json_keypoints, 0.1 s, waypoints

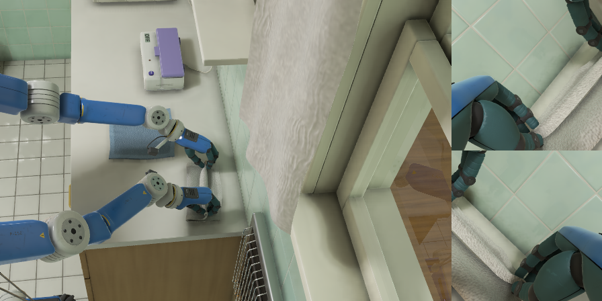R 722 38 830, 31 -3 -95, 95 -8 31, 3, tips 16 39 123, 21 57 125, 4 57 125. L 762 198 829, 28 -13 -95, -86 40 -31, 6, tips 15 -36 124, 21 -57 125, 4 -56 125. Camera 393 -846 2283, 24 58 -78, 96 -27 9
{"right": {"points": [684.9, 41.5, 944.3, 710.7, 38.9, 826.6, 732.4, 37.1, 833.6], "thumb": [16.3, 39.2, 123.0], "index": [21.3, 57.0, 124.8], "middle": [4.4, 57.1, 124.7]}, "left": {"points": [728.5, 213.2, 943.5, 751.1, 202.7, 825.5, 773.1, 192.6, 833.3], "thumb": [15.4, -36.1, 124.4], "index": [21.0, -57.2, 125.2], "middle": [3.7, -56.0, 125.2]}}

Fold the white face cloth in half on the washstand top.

{"right": {"points": [688.5, 40.8, 947.1, 699.6, 39.5, 824.8, 749.8, 35.4, 840.8], "thumb": [15.2, 23.0, 124.1], "index": [21.3, 70.8, 125.3], "middle": [4.4, 70.6, 124.8]}, "left": {"points": [731.2, 212.2, 946.2, 741.9, 207.0, 823.9, 787.3, 186.3, 840.0], "thumb": [15.4, -23.3, 124.4], "index": [21.0, -70.7, 125.2], "middle": [3.7, -70.6, 125.2]}}
